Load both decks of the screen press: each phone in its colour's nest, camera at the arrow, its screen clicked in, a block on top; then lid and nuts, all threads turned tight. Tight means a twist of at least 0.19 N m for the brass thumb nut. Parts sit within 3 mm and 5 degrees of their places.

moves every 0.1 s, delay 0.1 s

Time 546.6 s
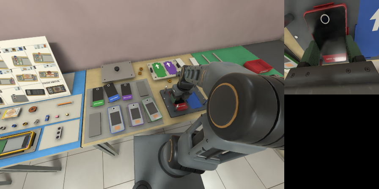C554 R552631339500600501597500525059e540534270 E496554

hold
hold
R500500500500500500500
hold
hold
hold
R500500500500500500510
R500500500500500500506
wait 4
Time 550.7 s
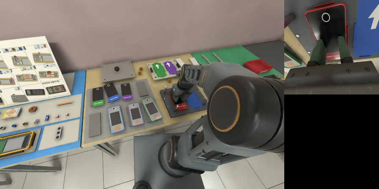C554 R552629339500600501597500524030e540533269 E496554

R512490505
R525490510500499500500
R537492515500498500500
R546495519500497500500
R551497520500496500500
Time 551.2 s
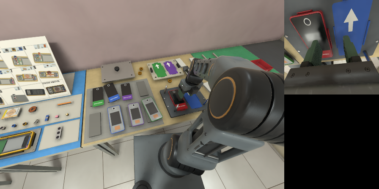C554 R563625344500600501597500526054e541534272 E496554

R554499521500496500500
R555500522500496499500
R554502522500496499500
R553503522500496499500
R549503520500497500500
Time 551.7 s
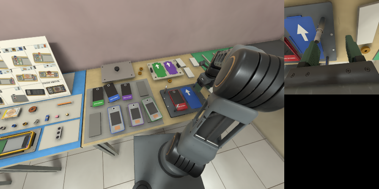C554 R591625355500600501594500533059e552537288 E496554

R542504517500497499500
R531506512
R520506509
R509504504
hold
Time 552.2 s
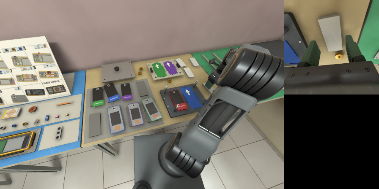C554 R608627362500600500593500536059e562544298 E496554

R500500500
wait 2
R499504500
R499509499
R499514499
R500516499
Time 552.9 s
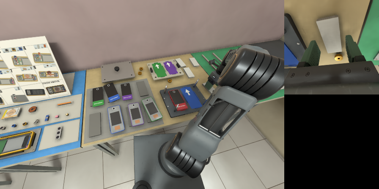C554 R608629362501600501593499536059e563544299 E496554

R500515500
R500511500
hold
R499502500
hold
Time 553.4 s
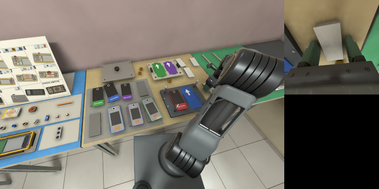C554 R608635362501600500593499536059e564546301 E496554

R500500500
R500500500500500500476
hold
R500500500
hold
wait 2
